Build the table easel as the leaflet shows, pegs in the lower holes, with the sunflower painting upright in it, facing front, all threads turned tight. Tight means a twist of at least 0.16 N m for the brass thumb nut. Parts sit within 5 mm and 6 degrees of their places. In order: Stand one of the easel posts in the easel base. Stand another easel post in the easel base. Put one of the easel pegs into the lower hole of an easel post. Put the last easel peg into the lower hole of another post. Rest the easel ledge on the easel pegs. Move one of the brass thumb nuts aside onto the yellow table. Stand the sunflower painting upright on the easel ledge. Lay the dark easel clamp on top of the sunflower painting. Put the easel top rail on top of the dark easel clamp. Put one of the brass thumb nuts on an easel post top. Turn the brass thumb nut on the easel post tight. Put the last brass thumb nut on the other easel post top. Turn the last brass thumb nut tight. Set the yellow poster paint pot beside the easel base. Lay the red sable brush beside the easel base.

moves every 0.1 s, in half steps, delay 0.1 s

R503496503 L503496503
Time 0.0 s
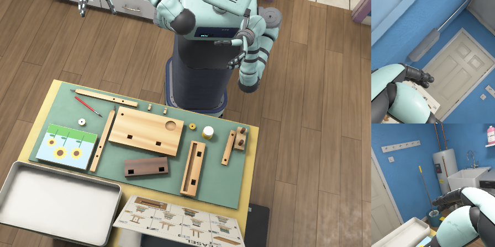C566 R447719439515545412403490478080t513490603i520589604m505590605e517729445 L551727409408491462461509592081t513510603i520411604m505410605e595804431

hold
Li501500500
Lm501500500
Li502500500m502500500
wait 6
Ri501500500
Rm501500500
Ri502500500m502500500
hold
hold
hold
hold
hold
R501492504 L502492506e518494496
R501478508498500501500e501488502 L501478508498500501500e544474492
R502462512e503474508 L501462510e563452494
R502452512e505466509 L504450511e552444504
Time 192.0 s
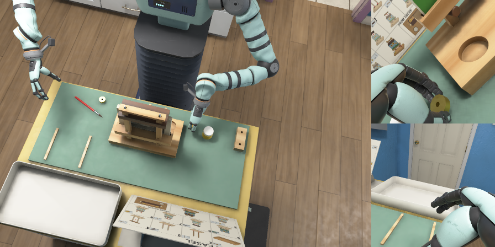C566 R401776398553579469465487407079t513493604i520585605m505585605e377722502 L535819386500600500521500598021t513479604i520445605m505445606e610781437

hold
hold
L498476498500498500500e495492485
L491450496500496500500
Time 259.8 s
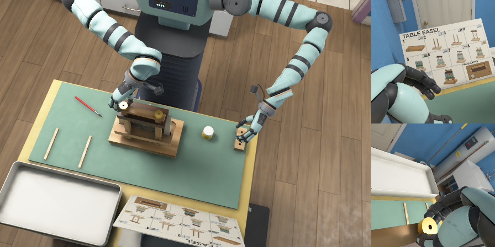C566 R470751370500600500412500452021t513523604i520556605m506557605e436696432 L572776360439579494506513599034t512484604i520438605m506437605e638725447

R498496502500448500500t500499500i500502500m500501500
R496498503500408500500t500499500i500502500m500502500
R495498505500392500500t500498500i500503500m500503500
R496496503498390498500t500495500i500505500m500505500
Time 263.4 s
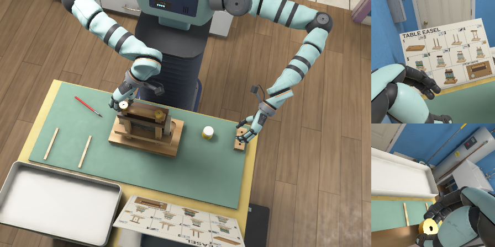C566 R471751370500600499416500445022t514522605i520556605m506559606e430699433 L572776360439579494507513599034t512484604i520438605m506437605e638725446

R496498503500392500500t499498500i500503500m500503500
R498498502498388498500t499495500i500505501m500504500
R500498502500388498500t499494499i500506500
R500496502500390500500t499496500i500504500
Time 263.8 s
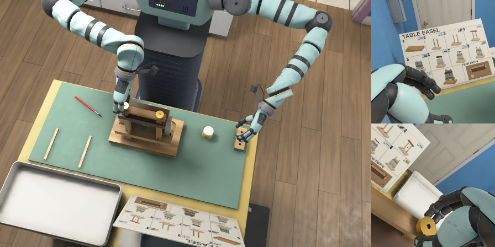C566 R470751371500600501481500402030t513519605i520560605m506562606e412713438 L572776361439579494507513599034t512484604i520438605m506437605e638725447

R498496502498390498500
R496496503498388498500
R496496501500388498500
R498496500500390498500
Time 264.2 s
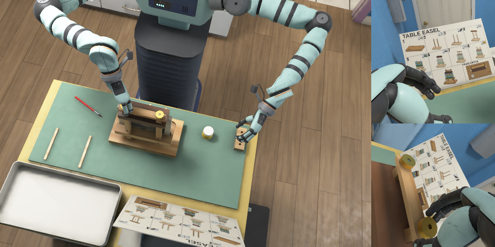C566 R470751371499600501568501427035t513516605i520563605m506563606e407725439 L572776361439579494506513599034t512484604i520438605m506437605e638725447

R498498502500390498500
R498498502500392498500
R500496502500392498500
R501496504500402500500t500505500i500496500m500495500
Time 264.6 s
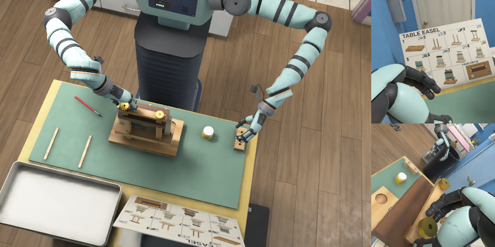C566 R470751370500600500600500491035t513516605i520563605m506563606e420728431 L572776360439579494506513599034t512484604i520438605m506437605e638725447

R501496504500438500500t500506500i500495500m500494500
R499496504500486500500t500506500
R497498505500542502500t500505500i500495500m500495499
R495498505500580502500t500501499i499500500m500499499
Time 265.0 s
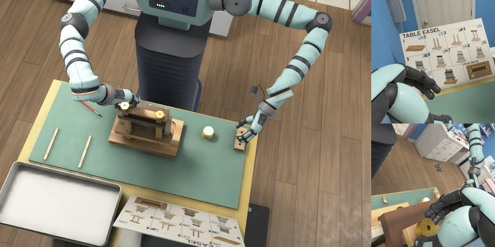C566 R471751370501600500598500522025t513520605i520559605m505558606e423727430 L572776360439579494507513599034t512484604i520438605m506437605e638725447

R495498505500594500500t501508498i499497499m500496498
R496496503498598498500t502518495i499493498m499491497
R498496502498598498500t503525491i499488497m499486495
R500498502500598498500m499485494
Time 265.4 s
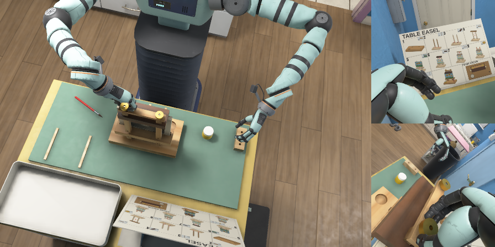C566 R470751371499600500588501453021t513524604i520556605m505558605e409727438 L572776361439579494507513599034t512484604i520438605m506437605e638725447

R498498502500598498500i498489497m499484494
R498496502500598498500t502521492i498490497
R496496503498598498500t501519493i498491497m500486495e513458495
R496498501498596500500t501518494i499492498m500487496
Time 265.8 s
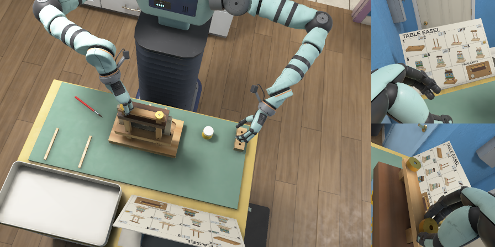C566 R471751371500600501534501406019t513524604i519556605m504557605e407717440 L572776361439579494507513599034t512484604i520438605m506437605e638725447

R496496501500596500500t500516495i499493498m500488496
R496496503500598500500t500515495m500489496
R496498503498598500500i499494498m500490496
R498498502498596500500t500514496i500495499
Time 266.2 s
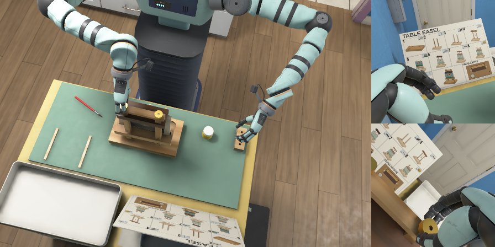C566 R470751370500600500462500408020t513524604i519555605m505557605e419705435 L572776360439579494506513599034t512484604i520438605m506437605e638725446

R498496502500596500500m500491497
R496496503500584500500t500514496
R496496503498548500500
Rt500514496
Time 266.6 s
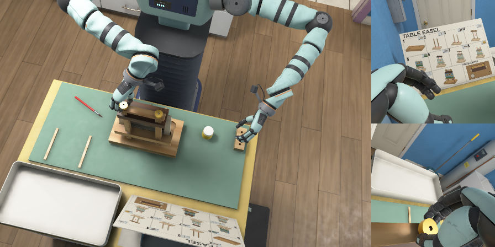C566 R470751370500600500414500449020t513523604i520555605m506557605e435697432 L572776360439579494507513599034t512484604i520438605m506437605e638725446

R497496505t500511497i499498499m499492497
R497496505500500500500t500509498m499493498
Rt500510497
Rt500512497i500497499m500492497
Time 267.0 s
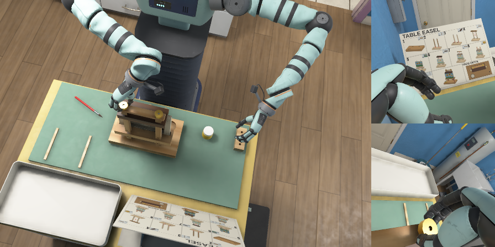C566 R470751370500600500413500452021t512522604i520555605m506557606e436696432 L572776360439579494507513599034t512484604i520438605m506437605e638725447

Rt500509498i500498500m500494498
R497498505500504500500t500502500i500499500m500499500
R499498504500492500500t500499500i500501500m500501500
R498498502500448500500t500499500i500502500m500502500
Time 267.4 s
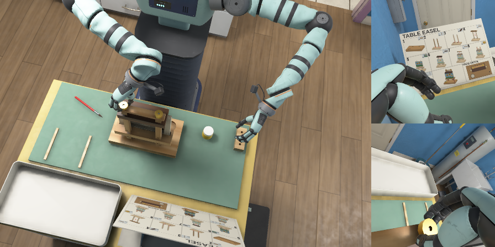C566 R470751370500600500414500450023t512522604i520556605m506558606e435696432 L572776360439579494507513599034t512484604i520438605m506437605e638725447

R498498502500408500500t500498500i500502500m500502500
R497498505500392498500t500497500i500503500m500503500
R497496505500390498500t500495500i500505500m500504500
R496496503500390498500i500505500
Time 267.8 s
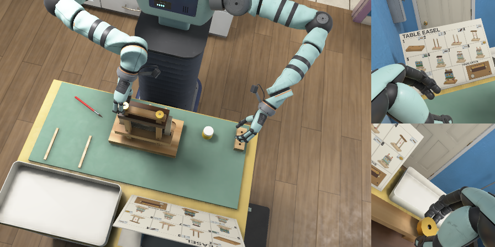C566 R470751371500600500481500402031t513518604i520561605m506562606e416708436 L572776361439579494507513599034t512484604i520438605m506437605e638725447

R498498502500390498500t500497500
R500498502498390498500
R500496502498390498500
R498496500500390498500
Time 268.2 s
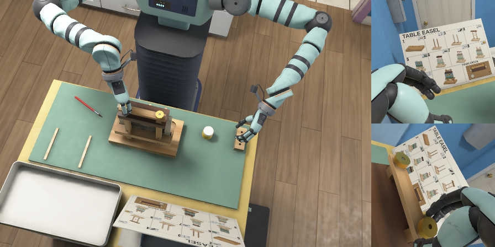C566 R471751371499600500552500414034t513516604i520563605m506563606e406722440 L572776361439579494506513599034t512484604i520438605m506437605e638725447

R496496501500390498500
R498496502500390498500
R501498504500390500500
R501498504500390500500
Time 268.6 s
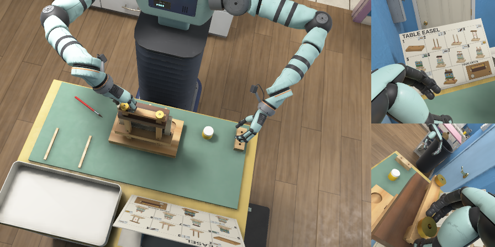C566 R470751371499600499598500481035t513516604i520563605m506563606e415728434 L572776360439579494506513599034t512484604i520438605m506437605e638725447

R501496504500402500500t500505500i500497500m500495499
R501496504500440500500t500506500i500496500m500494499
R499496504500486502500m500494499
R497496505500540502500t500505500i500496500m500495500
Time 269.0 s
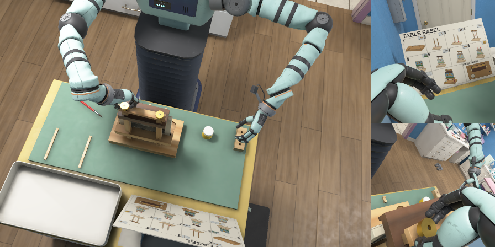C566 R471751370500600500597500526026t513520605i520560605m506558605e427725429 L572776360439579494506513599034t512484604i520438605m506437605e638725447

R497496505500580500500t500499500i500496500
R495498505500596500500m499500500
R496498503500598498500t501503499i500501500m499498499
R498498500500598498500t501514497i499497499m499493497
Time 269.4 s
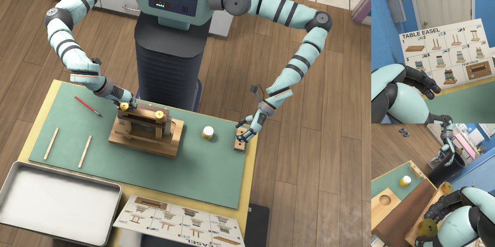C566 R470751371499600500592501462025t513520605i520556605m505559606e411727436 L572776361439579494507513599034t512484604i520438605m506437605e638725447

R498496500500598498500t502523493i499492498m500488496
R498496502498598498500t503526490i499489497m499485494e477466519
R499496504498596498500t502523491
R496496503500596498500t502522492m499484494
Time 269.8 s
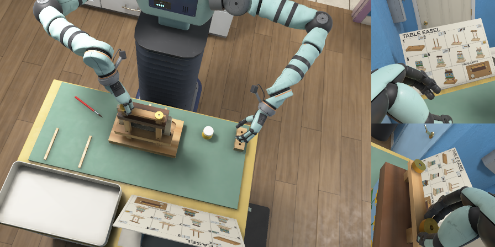C566 R471751371500600500543500410019t514525604i520556605m505558606e406720440 L572776360439579494506513599034t512484604i520438605m506437605e638725447

R496496503500598500500t501520493m500485494
R498496502498598500500t501518494i498493498m500486495
R498496500498596500500t500517494i498494498m500488496
R496496501500596500500t500515496i499495499m500489497
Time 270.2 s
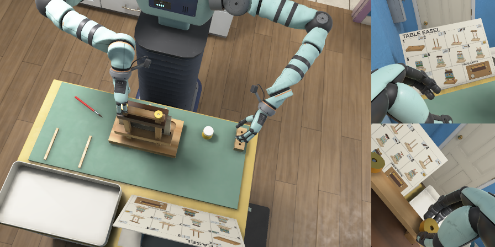C566 R471751370500600500471500404019t514525604i520555605m505558605e416707437 L572776360439579494506513599034t512484604i520438605m506437605e638725446

R496496503500598500500t499513496i499496499
R496496503498598500500t499513496
R497496505498586500500t499509498i499497500m500493498
R497496505498550500500t500502500i500499500m500499500
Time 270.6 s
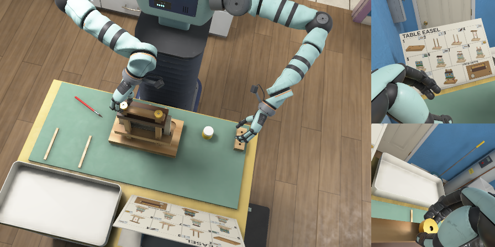C566 R470751370500600500416500446020t514524604i520555605m505557606e434696433 L572776360439579494507513599034t512484604i520438605m506437605e638725446

R496496503500506500500t501500500i500501500m500501500
R497498505500450500500t501499500i500502500m500502500
R497498505500408500500t500499499i500503499m500502499
R497498505500392500500t499498500i500503500m500503500
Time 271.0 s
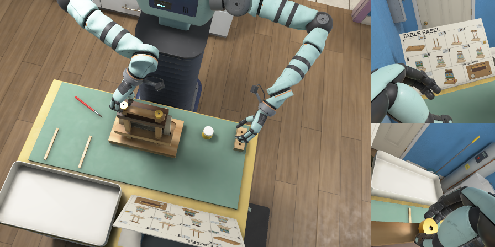C566 R470751370500600500443500418025t514521604i520558605m505560606e426700434 L572776361439579494507513599034t512484604i520438605m506437605e638725446

R498498502500388498500t499494500i500506500m500504500
R500496502500388498500t499494500i500506501m500503500
R500496502498390498500t499495500i500504500
R498496502498390498500t499498500i500501500
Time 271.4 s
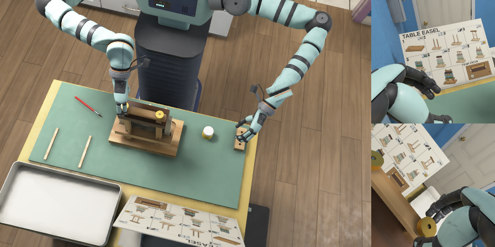C566 R471751371499600501512501401035t513516604i520564605m505563606e409714439 L572776361439579494507513599034t512484604i520438605m506437605e638725447

R498496502500388498500i500499500
R496496503500388498500
R498498500498390498500
R498498500500390498500
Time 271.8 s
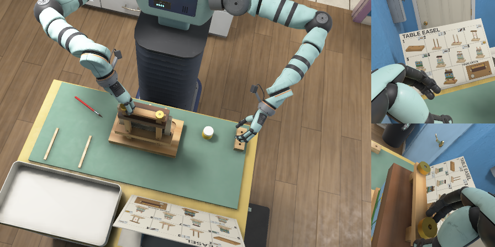C566 R470751371499600500587501451035t513515605i520563605m505563606e408725438 L572776361439579494506513599034t512484604i520438605m506437605e638725447

R498496502500390498500
R501496504500390498500
R501498504500404500500t500504500i500496500m500495499
R501498504500440500500t500505500i500495500m500494499
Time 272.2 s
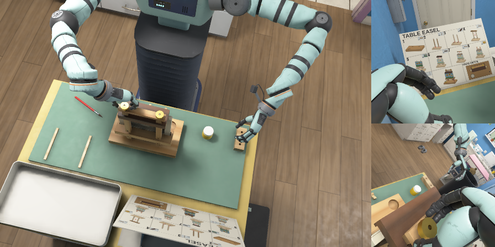C566 R470751371500600500598500519034t513516605i520562605m505562606e424726429 L572776360439579494506513599034t512484604i520438605m506437605e638725447

R499496504500486500500t500505500i500495500
R495496505500540502500t500505500i500495500m500495500
R495498505500580502500t500503499i500499500m500499500
R495498503500596500500t501511497i499496499m500496499
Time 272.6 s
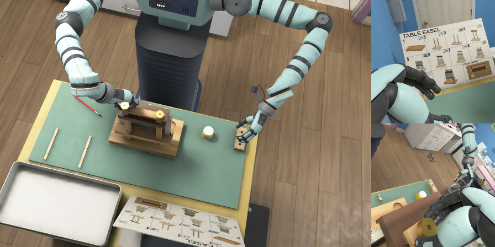C566 R471751371499600500600501497024t513520605i520556605m505557605e418727432 L572776360439579494507513599034t512484604i520438605m506437605e638725447

R496496503500598498500t502520493i499492497m500491496
R500496502498598498500t503523492i499489496m500487494
R500496502498598498500m500486494
R498496502498598498500t503522492i498489497m499484494e479464518
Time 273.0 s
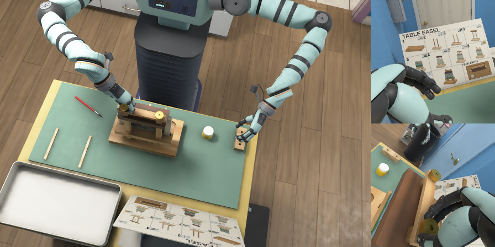C566 R471751370499600500572501431019t513524603i520554604m506558605e407723440 L572776360439579494507513599034t512484604i520438605m506437605e638725447

R496496503500596498500m499485494
R496496503500596498500t502520493i498491498
R496496501498598498500t502519494i499492498m500487495
R496496501498598500500t501517495i499493498m500489496
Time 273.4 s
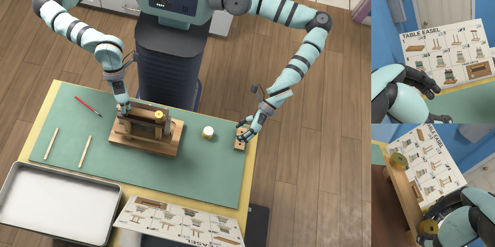C566 R471751370500600500507500400019t513524604i520554605m505557605e409713439 L572776361439579494506513599034t512484604i520438605m506437605e638725446

R496496503500596500500t501515495i499494498m500490496
R498496502500596500500t501513496i499495498
R496496503498598500500i499496499m499490497
R496496503498598500500t501512497m499491497
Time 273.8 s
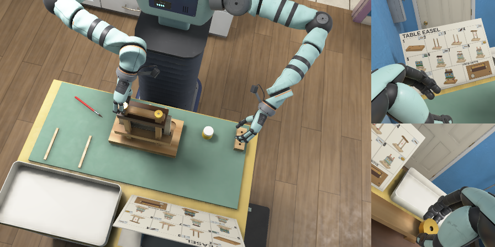C566 R470751370500600500431500427020t513523604i520554605m505557605e424700434 L572776360439579494507513599034t512484604i520438605m506437605e638725446

R496496503498584500500t500513497
R497496505498546500500
R497496505500514500500
R497496505t500509497i499497499m500492497
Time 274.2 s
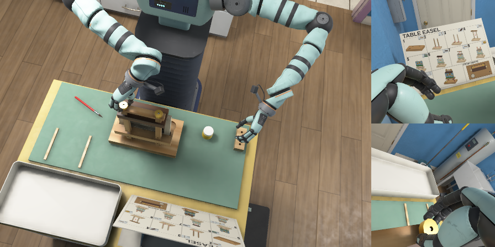C566 R470751370500600500413500451020t513523604i520554605m505557605e436695433 L572776360439579494507513599034t512484604i520438605m506437605e638725446

Rt500508498i499498500m500493498
Rt500506499i500499500m500495499
R499496504500504500500t500502500m500499500
R499496504500492500500t501500500i500501500m500501500
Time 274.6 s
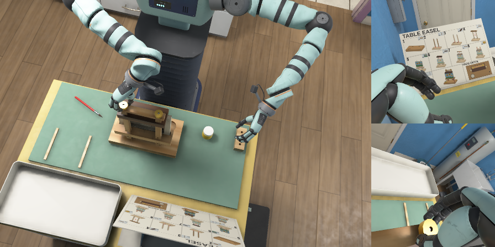C566 R470751370500600500412500453021t513522604i520554605m505557606e436695433 L572776360439579494507513599034t512484604i520438605m506437605e638725447

R498498502500448500500t500499500m500501500
R498498502500408500500t500498500i500502500m500502500
R497498505500392500500t499498500i500502500m500502500
R497498505500390498500t499495500i500506500m500504500
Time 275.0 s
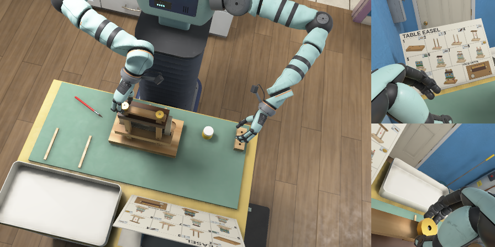C566 R471751370499600501452500412026t513519605i520557605m505560606e421703435 L572776361439579494507513599034t512484604i520438605m506437605e638725447

R498498502500390498500i500507500
R498496502498390498500i500505500
R498496502498388498500t500499500i500502500
R498498502500390498500
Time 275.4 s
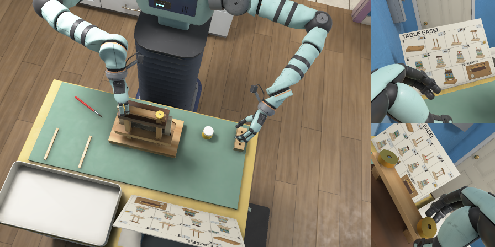C566 R471751371499600500533501406035t512516605i520563605m505563606e407717440 L572776361439579494507513599034t512484604i520438605m506437605e638725447

R498498502500390498500
R498496500500390498500
R498496500500390498500
R498498502500390498500
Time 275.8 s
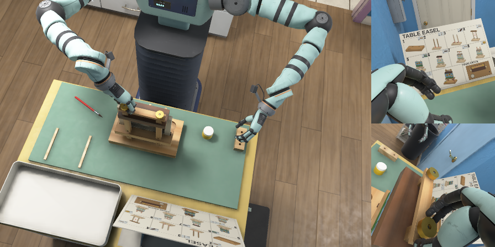C566 R470751370499600500592501461034t513516605i520563605m505563606e411726437 L572776360439579494506513599034t512484604i520438605m506437605e638725447

R499498504500392500500
R501496504500402500500t500505500i500496500m500495500
R501496504500438500500t500506500i500495500m500494500
R501498504500486502500i500495500m500494500e527510493
